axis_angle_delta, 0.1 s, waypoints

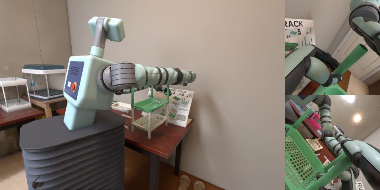R 599 -46 898, -25 40 -88, -47 74 47, 25, tips 47 87 62, 22 120 82, 4 129 86. L 626 -61 865, -51 -80 -32, -86 48 18, 12, tips 12 -22 104, 20 -46 106, 6 -48 105. Base. Camera -189 -716 1109, 63 74 -24, 77 -64 2

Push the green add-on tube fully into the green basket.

right position: 0.1 0.1 0.0; rotation: -0.17 -0.25 0.95 0.5; gripper: 2.5; thumb: 0.0 -0.1 0.0; index: 0.0 0.0 0.0; middle: 0.0 0.1 -0.1
left position: -0.1 -0.1 0.0; rotation: -0.31 0.86 -0.40 0.3; gripper: 0.0; thumb: 0.1 -1.5 -0.4; index: -0.2 0.9 -0.3; middle: -0.1 0.5 -0.2
base: 0.0 0.0 0.0
